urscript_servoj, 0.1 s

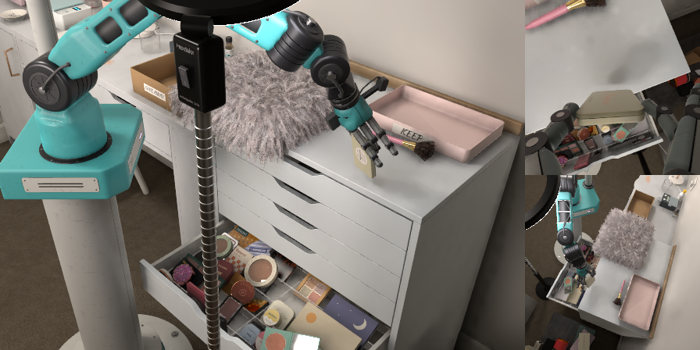R joints 18 46 79 -23 32 61, 664 -99 569, 41 21 -89, 46 -89 0, 63, tips 0 -42 122, 19 79 115, 0 36 123, -19 77 116. Camera 442 -1106 1193, 1 82 -58, 100 -1 0
servoj([0.3139, 0.8072, 1.3795, -0.4006, 0.5627, 1.0655])
rq_move(104)
set_thumb([0.000, -0.042, 0.122])
set_index([0.019, 0.079, 0.115])
set_middle([0.000, 0.036, 0.123])
set_ring([-0.019, 0.077, 0.116])

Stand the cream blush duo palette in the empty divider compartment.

servoj([0.3082, 0.7107, 1.5997, -0.3012, 0.4617, 1.0722])
rq_move(140)
set_thumb([0.000, -0.038, 0.122])
set_index([0.019, 0.080, 0.114])
set_middle([0.000, 0.031, 0.123])
set_ring([-0.019, 0.081, 0.113])
